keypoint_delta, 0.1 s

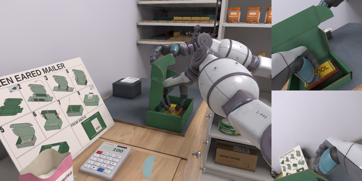R 108 191 1021, -51 38 -77, -83 0 56, 25, tips 21 37 153, 30 81 154, 6 83 154. L 158 357 883, 1 99 14, 89 6 -45, 19, tips 21 -38 153, 30 -79 155, 6 -78 155. Base. Camera 422, 0 31 95, 100 -1 0

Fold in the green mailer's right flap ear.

R509502487458500525495500508t501515496i500491497m500496499 L499513499505501498492500504t501506502i500500500m500497501 B500500500
